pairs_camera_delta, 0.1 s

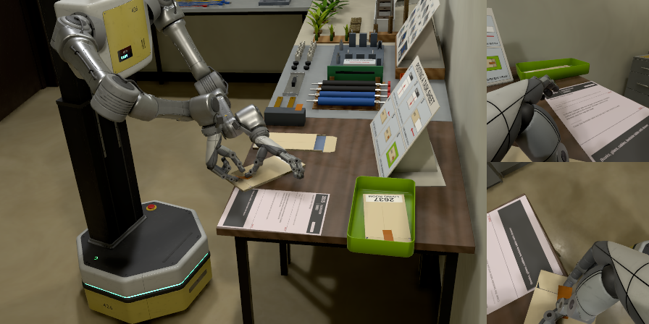R -18 35 1892, 78 56 26, -59 81 2, 7, tips 16 35 134, 16 69 136, 7 48 79, -11 43 71. L 83 57 1858, -11 98 -14, -85 -2 53, 104, tips 6 40 114, 25 -142 112, 6 -143 112, -11 -143 108. Base. Camera 1000, -7 -87 -49

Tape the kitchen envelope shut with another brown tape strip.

R: position x=-11 y=+3 z=-7 grip=-2 thumb thumb_x=+0 thumb_y=+0 thumb_z=+0 index index_x=+0 index_y=-3 index_z=+0 middle middle_x=+0 middle_y=-1 middle_z=+1 ring ring_x=+0 ring_y=+0 ring_z=+0 | L: position x=+1 y=+3 z=+2 rotation rx=-0.8 ry=+0.4 rz=-1.0 thumb thumb_x=+0 thumb_y=+0 thumb_z=+1 index index_x=+0 index_y=+0 index_z=+0 middle middle_x=+0 middle_y=+0 middle_z=+0 ring ring_x=+0 ring_y=+0 ring_z=+0 | base forward=+0 left=+0 turn_left=+0.0
